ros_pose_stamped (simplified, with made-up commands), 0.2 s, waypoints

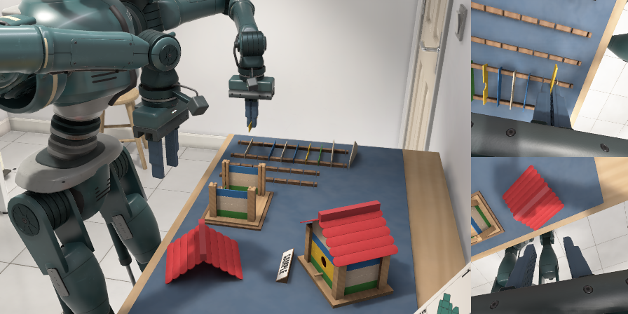R 356 -211 1079, 0 0 -100, 0 -100 0, 40. L 333 271 976, 1 0 -100, -99 -17 -1, 1. Base. Camera 813 -945 1513, -36 82 -44, 92 39 -1
right_pose: {position: {x: 0.3563, y: -0.2105, z: 1.0792}, orientation: {x: 1.000, y: 0.000, z: 0.000, w: 0.001}}
right_gripper: {position: 0.0398}
left_pose: {position: {x: 0.3329, y: 0.2707, z: 0.9761}, orientation: {x: -0.764, y: 0.646, z: -0.001, w: 0.004}}
left_gripper: {position: 0.0012}
base: {forward: 0.0000, left: 0.0000, turn_left: 0.000}

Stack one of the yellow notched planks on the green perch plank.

right_pose: {position: {x: 0.3566, y: -0.2107, z: 1.0795}, orientation: {x: 1.000, y: 0.000, z: 0.000, w: 0.000}}
left_pose: {position: {x: 0.3362, y: 0.2199, z: 0.9771}, orientation: {x: -0.764, y: 0.645, z: -0.002, w: 0.004}}
left_gripper: {position: 0.0000}
base: {forward: -0.0002, left: 0.0001, turn_left: 0.000}
